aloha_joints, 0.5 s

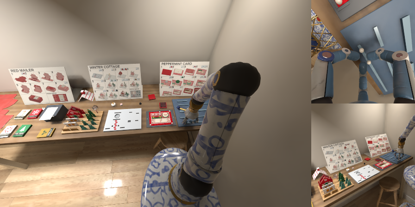R joints 26 25 7 125 -4 28 41, 417 -126 42, 4 0 -100, 54 -84 2, 18, tips 0 -17 132, 15 8 132, -15 8 133. Torso joints 506. Base. Head -5 49. Camera 18 144 727, 65 -6 -76, -9 -100 0
[0.456, 0.444, 0.120, 2.177, -0.072, 0.488, 0.717, 0.13, 0.000, -0.017, 0.132, 0.015, 0.008, 0.132, -0.015, 0.008, 0.133, 0.506, 0.000, 0.000, 0.000, -0.086, 0.858]

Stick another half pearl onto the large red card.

[0.527, 0.480, 0.098, 2.138, -0.057, 0.482, 0.662, 0.12, 0.000, -0.016, 0.132, 0.014, 0.008, 0.132, -0.015, 0.008, 0.133, 0.505, 0.000, 0.000, 0.000, -0.086, 0.858]
